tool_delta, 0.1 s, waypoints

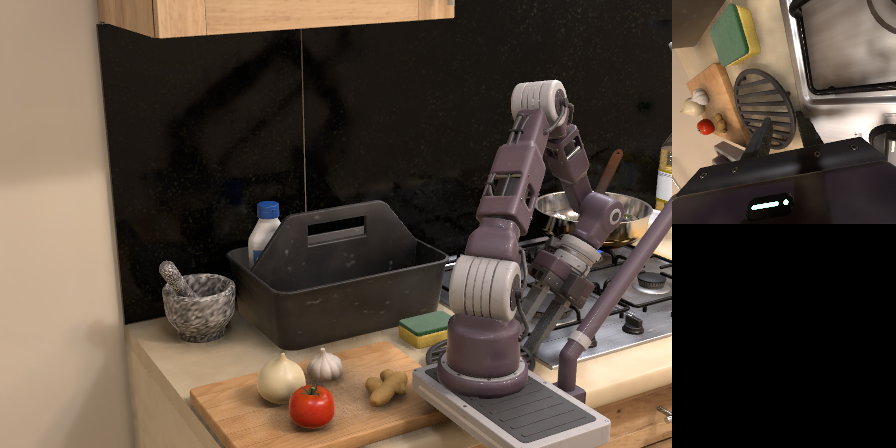R 304 667 1432, -56 78 -29, 69 63 36, 40. Camera 1602, 0 31 95, 100 2 0

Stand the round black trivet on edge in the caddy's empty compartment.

R500489516501500499501
